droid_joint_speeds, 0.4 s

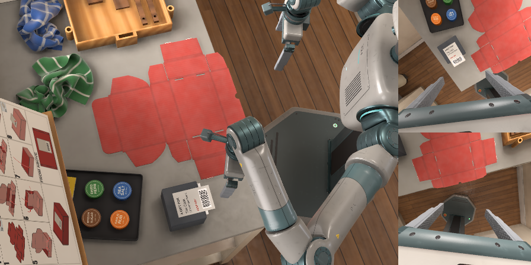R joints 102 16 -59 122 -61 112 -66, 378 -36 277, 0 -1 -100, 3 -100 1, 128. L joints 106 61 -74 110 109 -115 55, 497 373 264, 0 0 -100, 0 -100 0, 128. Torso joints 583. Base. Camera 672 849 1616, -6 -39 -92, -99 -11 11

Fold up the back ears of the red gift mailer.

[0.23, 0.24, -0.64, -0.41, -0.23, -0.36, -1.07, 0.03, 0.00, 0.00, 0.00, 0.00, 0.00, 0.00, 0.00, 0.00, -0.001, 0.000, 0.000, 0.002]
